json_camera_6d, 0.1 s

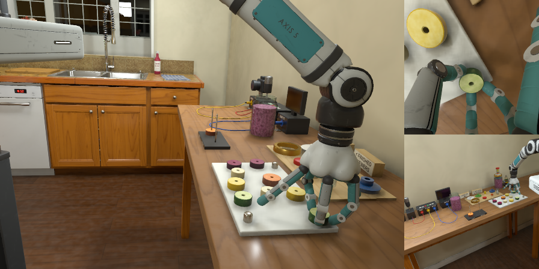R 237 156 581, -5 95 29, 22 30 -93, 35, tips 0 -26 147, 112 -37 129, 15 21 148, -15 20 147, -112 -36 131. Camera 341, 5 -95 -30
{"arm": {"position": [0.237, 0.156, 0.581], "rotation": [0.974, -0.016, 0.225, 0.219, 0.299, -0.929], "gripper": 0.035, "thumb": [0.000, -0.026, 0.147], "index": [0.112, -0.037, 0.129], "middle": [0.015, 0.021, 0.148], "ring": [-0.015, 0.020, 0.147], "little": [-0.112, -0.036, 0.131]}}

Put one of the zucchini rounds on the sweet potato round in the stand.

{"arm": {"position": [0.237, 0.133, 0.575], "rotation": [0.974, -0.016, 0.225, 0.219, 0.299, -0.929], "gripper": 0.018, "thumb": [0.000, -0.014, 0.141], "index": [0.108, -0.035, 0.133], "middle": [0.009, 0.012, 0.142], "ring": [-0.009, 0.012, 0.142], "little": [-0.109, -0.035, 0.133]}}
